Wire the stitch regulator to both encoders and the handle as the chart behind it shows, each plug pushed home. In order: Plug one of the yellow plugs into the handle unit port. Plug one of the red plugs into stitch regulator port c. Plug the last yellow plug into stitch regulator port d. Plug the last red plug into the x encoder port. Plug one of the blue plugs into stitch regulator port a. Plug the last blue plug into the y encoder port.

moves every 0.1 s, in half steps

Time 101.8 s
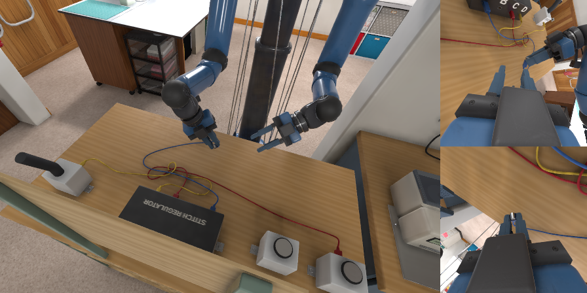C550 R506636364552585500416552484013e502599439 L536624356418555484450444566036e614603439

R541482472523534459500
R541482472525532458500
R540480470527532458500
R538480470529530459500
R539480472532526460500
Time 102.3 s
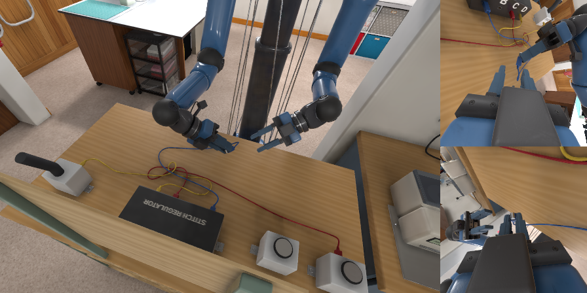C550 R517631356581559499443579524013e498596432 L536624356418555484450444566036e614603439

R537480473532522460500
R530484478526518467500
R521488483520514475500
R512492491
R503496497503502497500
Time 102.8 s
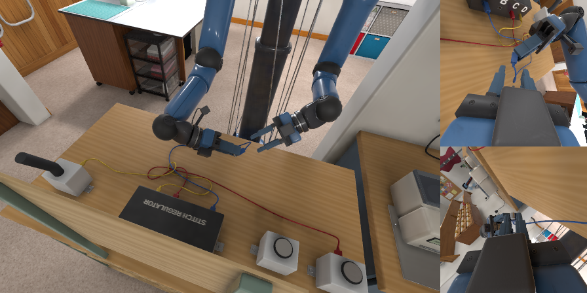C550 R523628351592539497466583545013e496594427 L536624356418555484450444566036e614603439

hold
hold
hold
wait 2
L481512496502500499500
L464524490
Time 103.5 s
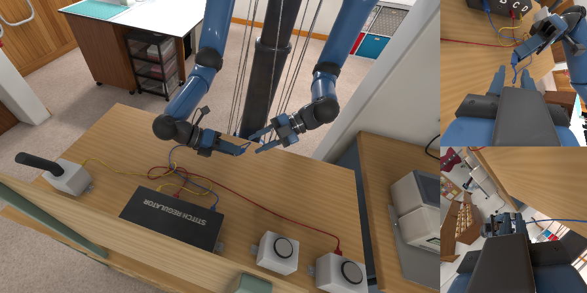C550 R523628351592539497466583545013e496594427 L533626356418555485450444566036e613603438

L462526489502500499500
L467522493
L475516497
L484510498
L493504498
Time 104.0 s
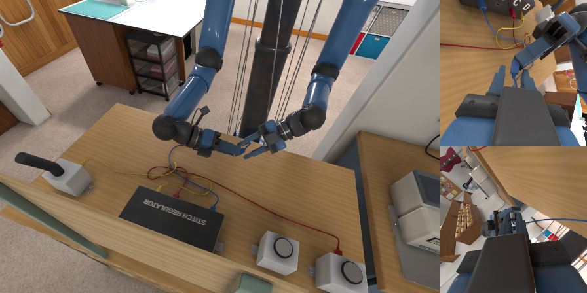C550 R523628351592539497466583545013e496594427 L526630354418555485450443566036e610602434

hold
L500500500
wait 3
L501498502500500500464
hold
L500500500
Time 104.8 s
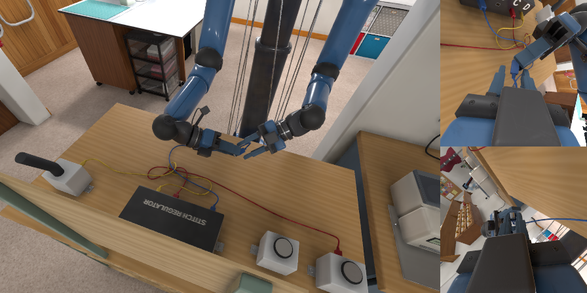C550 R523628351592539497466583545013e496594427 L526630354418555485450443566036e610602434

hold
hold
hold
hold
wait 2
R501498502500500500523
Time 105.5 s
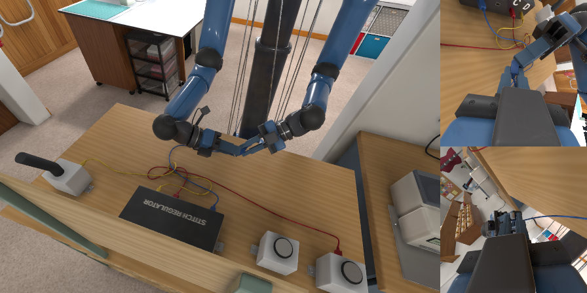C550 R523628351592539497466583545013e496594427 L526630354418555485450443566015e610602434

hold
hold
hold
hold
hold
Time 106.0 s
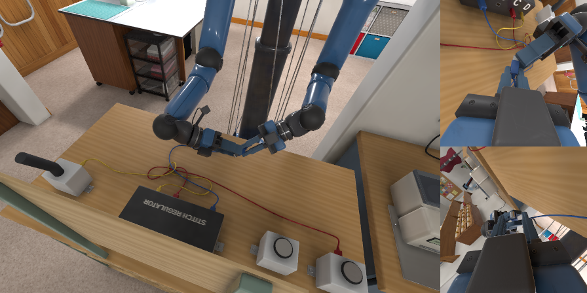C550 R523628351592539497466583545036e497594427 L526631354418555485450443565015e610602434

R484494502
R456482502
R430476508491502505500
R413484514477508517500
R410492522464512529500 L507504491496494495500
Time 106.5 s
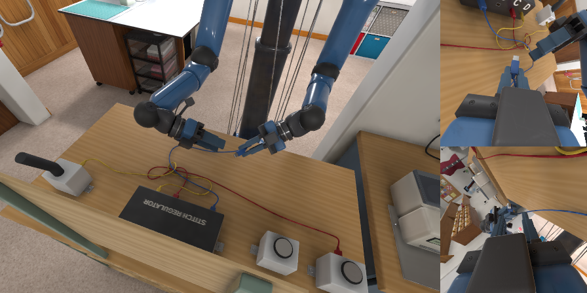C550 R506624353588546488461584537036e492594430 L526631353418556484449444565015e610602434

R418500527460514535500 L519512471491484488500
R425502527459514539500 L533518451484476480500
R426504526460512541500 L544524432479468474500
R426504524463510544500 L551528421477462468500
R424504525464510546500 L552530418476462466500
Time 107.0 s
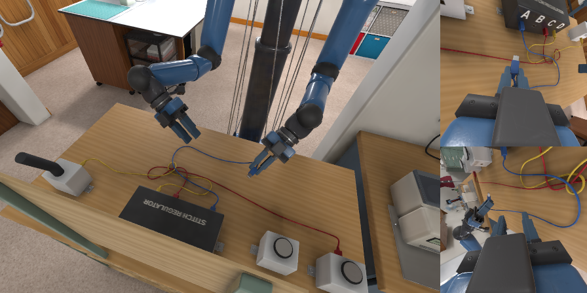C550 R485624361562566458432572513036e496600446 L537637337441567455423469555015e610602434

R422504526467510547500 L553530420476462466500
R421504528469510548500 L555528419476460466500
R421502528473508551500 L550528419478466472500
R421500528475508552500 L545530421483474479500
R421500528478508554500 L534534427489484487500
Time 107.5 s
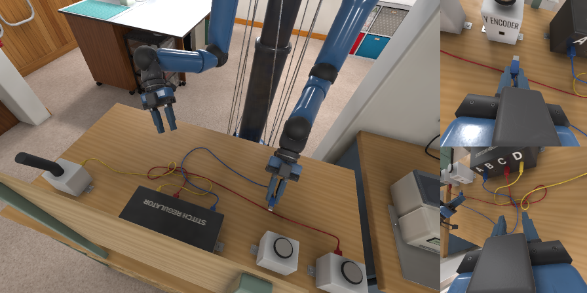C550 R463625368525572435407536504036e504603459 L549646315474567430406498533015e605600426

R421500528480508555500 L524536435
R428498525483508551500 L517532444499498498500
R442498522488508541500 L513524456
R463498514493504526500 L507514474
R485500506496502512500 L505506490
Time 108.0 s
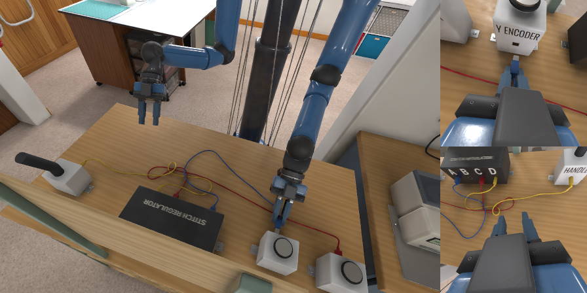C550 R448624374495567426400500507036e511604466 L553653303476566429405500532015e601597416

hold
R500500500 L500498500
hold
hold
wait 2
L500492494
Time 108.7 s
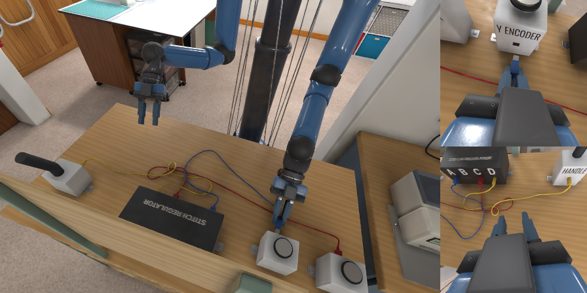C550 R448625374495567426400500507036e511604466 L553652303476566429405500532015e601596415

L501484487
L501484485
L499490487
L499496487
L498498488
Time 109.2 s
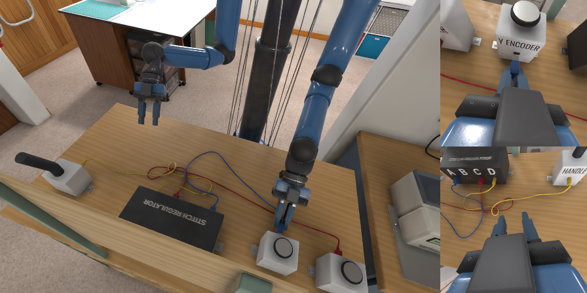C550 R448625374495567426400500507036e511604466 L553650299476566429405500532015e601595412

L496498489
L495498487
L495500487
L497498486
L498498488
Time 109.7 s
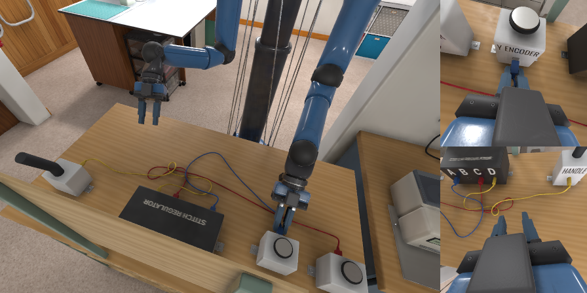C550 R448625374495567426400500507036e511604466 L552650297477567429405500532015e599593409

hold
hold
L496498489
L494498483
L493498481
L494498479
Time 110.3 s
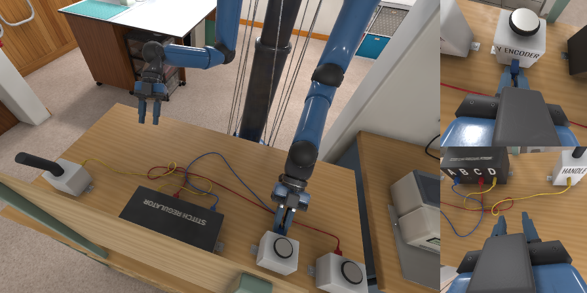C550 R448624375495567426400500507036e511604466 L552650296477567429405500531015e598592407

L494498479
hold
L495496482
hold
hold
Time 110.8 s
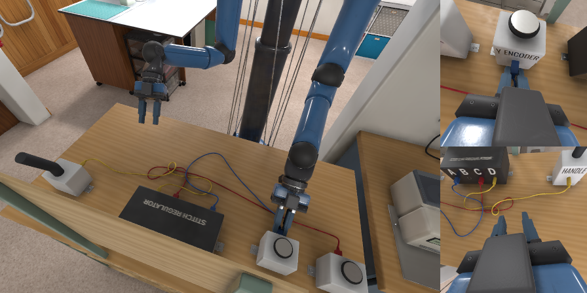C550 R448624375495567426400500507036e511604466 L552650295477567430405500532015e598592406

L496498491
L499498496
L500498500
L501498502
hold
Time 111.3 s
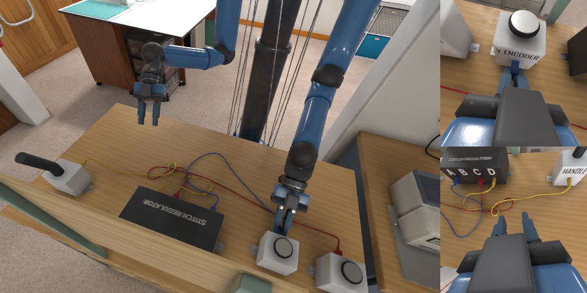C550 R447625374495567426400500507036e511604466 L552650295477567429405500532015e598593408

hold
R501498502500500500540 L501498502500500500540
R500500500500500500540 L501498502500500500540
R500500500500500500540 L501498502500500500540
R501498502500500500540 L501498502500500500540
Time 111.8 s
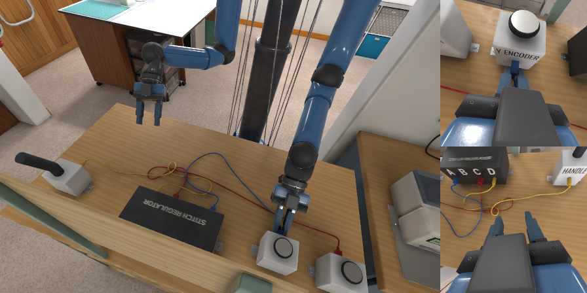C550 R447625374495567426400500507055e511604466 L552650295477567429405500532022e598592407

R501498502500500500539 L501498502498500501540
L501500502500500500540
L500500500500500500540
L499500498500500500529
L500500500
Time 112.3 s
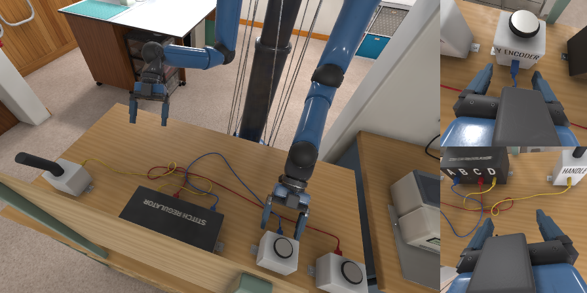C550 R448625374495567426400500507094e511604466 L552650295477566429405500532093e598592408

hold
L504492509
L507478523
L512456543
L519434561
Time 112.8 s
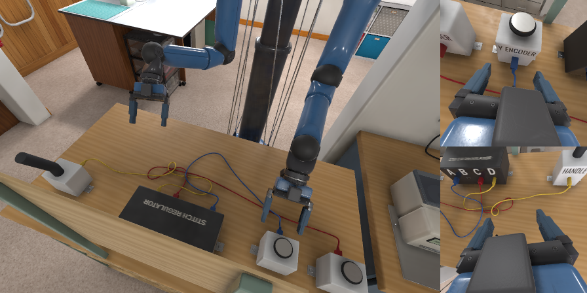C550 R448625374495567426400500507094e511604466 L553644300477567429405500532094e601596414

L525420572
L524412574
L521420565
L517436551
L511460530
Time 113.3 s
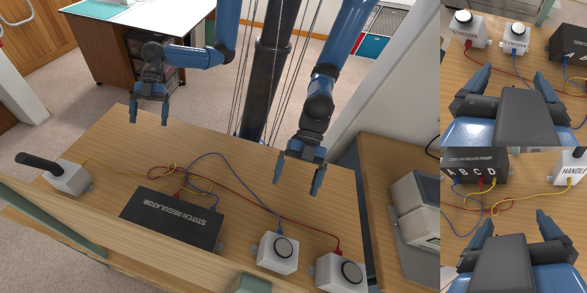C550 R448625374495567426400500507094e511604466 L559623318477566429405500532094e608601430

L504484511
L501496502
hold
hold
hold
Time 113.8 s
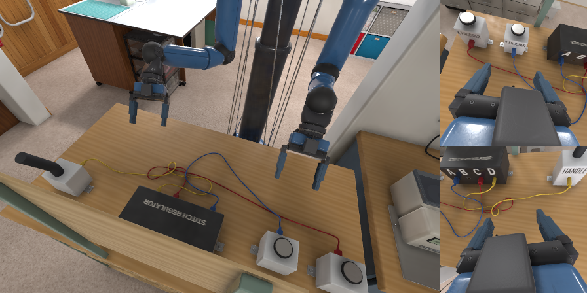C550 R448625374495567426400500507094e511604466 L560621320477567429405500532094e609602431

hold
hold
hold
hold
hold
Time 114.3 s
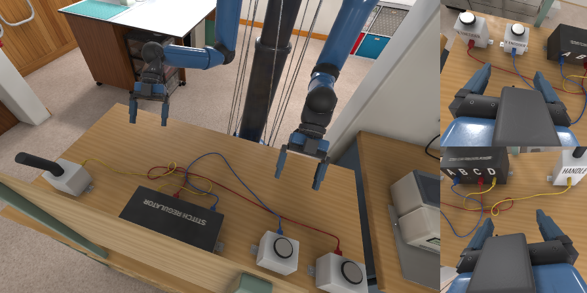C550 R448625374495567426400500507094e511604466 L560621320477567429405500532094e609602431

done
